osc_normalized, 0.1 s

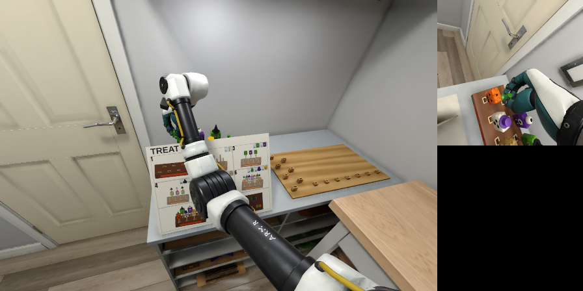R 675 -102 227, -1 0 -100, 85 53 -1, 6, tips 15 36 124, 24 56 125, 6 57 125, -10 42 60, -21 40 55. Base. Head -23 33. Camera 116 -37 579, 72 -33 -61, -40 -92 3

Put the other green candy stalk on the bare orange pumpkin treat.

[0.003, 0.013, 0.001, -0.002, -0.002, 0.008, 1.00, 0.000, 0.000, 0.000, 0.000, 0.000, 0.000, 0.000, 0.000, 0.000, 0.000, 0.000, 0.000, 0.000, 0.000, 0.000, 0.000, 0.000, 0.000, 0.000, 0.000]
